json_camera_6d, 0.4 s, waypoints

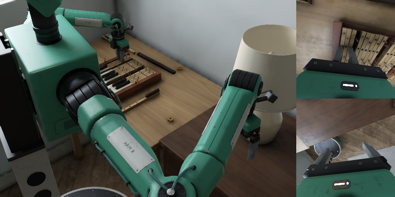R 258 130 1063, 5 79 61, 49 51 -71, 110. L -143 -209 1904, 4 79 61, 64 45 -63, 22. Base. Camera 1824, -5 -79 -61
{"right": {"position": [0.258, 0.130, 1.063], "rotation": [0.870, -0.335, 0.361, 0.490, 0.512, -0.706], "gripper": 0.110}, "left": {"position": [-0.143, -0.209, 1.904], "rotation": [0.770, -0.411, 0.488, 0.637, 0.448, -0.627], "gripper": 0.022}, "base": [0.000, 0.000, 0.000]}

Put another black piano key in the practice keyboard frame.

{"right": {"position": [0.258, 0.130, 1.063], "rotation": [0.870, -0.334, 0.362, 0.490, 0.513, -0.705], "gripper": 0.110}, "left": {"position": [-0.142, -0.226, 1.887], "rotation": [0.770, -0.411, 0.488, 0.637, 0.448, -0.627], "gripper": 0.022}, "base": [0.000, 0.000, 0.000]}
